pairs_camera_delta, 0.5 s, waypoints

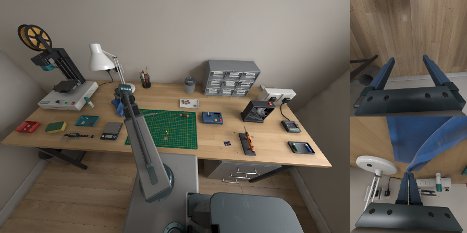R -451 -155 912, -59 5 81, -62 61 -49, 3. L -843 581 423, 0 63 78, -7 78 -63, 80. Camera 684, 0 -63 -78

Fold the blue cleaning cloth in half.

R: position x=+3 y=-2 z=+5 rotation rx=-0.5 ry=+1.0 rz=-0.4 grip=-3 | L: position x=+0 y=+0 z=+0 rotation rx=+0.0 ry=+0.0 rz=+0.1
